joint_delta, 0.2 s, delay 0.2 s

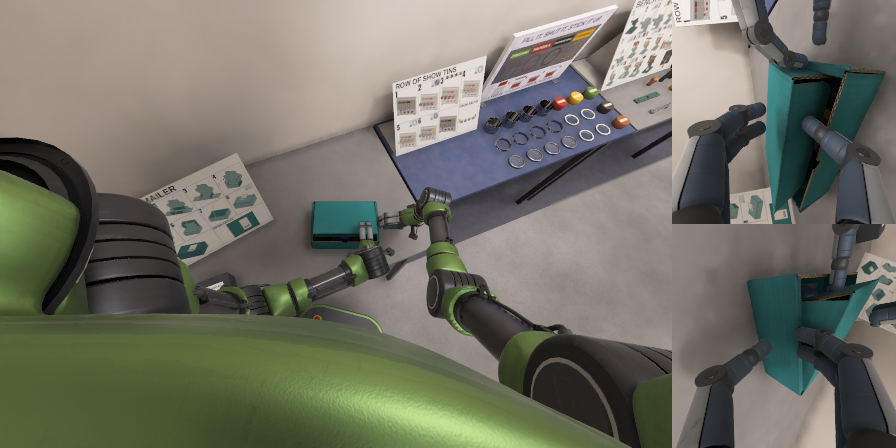R joints -5 17 53 10 -71 -103, 505 -64 76, -18 74 -65, -17 63 76, 27, tips 0 -23 145, 12 22 146, -12 21 146. L joints -51 -5 84 -18 -72 70, 442 4 123, 83 22 -51, -50 -14 -86, 39, tips 0 28 145, 12 -28 147, -12 -27 146. Torso joints 834. Base. Camera 86 15 1015, 37 9 -92, 24 -97 0

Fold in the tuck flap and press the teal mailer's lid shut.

R496495493486508501485i500477492m500480493 L504502498521493490501t500500501i500501500m500500500 T499 B500500500
